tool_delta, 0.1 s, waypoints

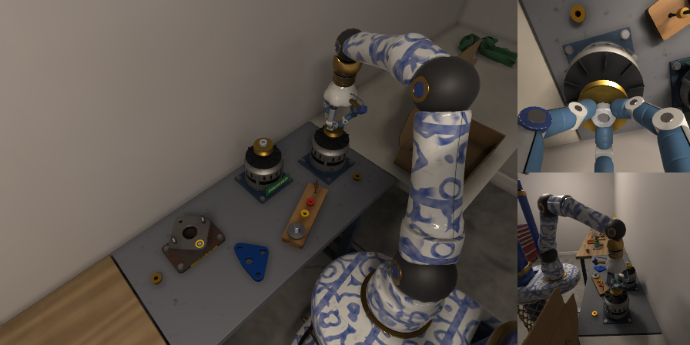R 217 656 741, 0 100 0, -100 0 5, 17, tips 0 -16 146, 14 8 146, -14 9 146. Base. Camera 836, -1 77 64, 100 2 0

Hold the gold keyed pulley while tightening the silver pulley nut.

R500500500500499594485t500516491i479488486m520487487 B500500500
